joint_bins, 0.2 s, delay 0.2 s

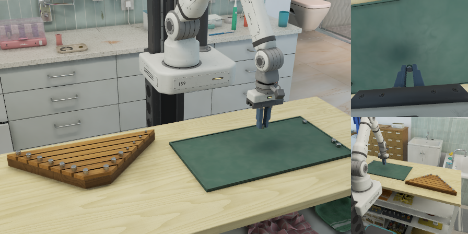R joints -11 37 111 0 32 11, 552 93 88, 0 0 -100, -1 -100 0, 14. Torso joints 590. Base. Camera 1626 -635 746, -83 32 -45, 36 93 1

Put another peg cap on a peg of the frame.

149 125 133 128 126 107 0 128 128 128 128
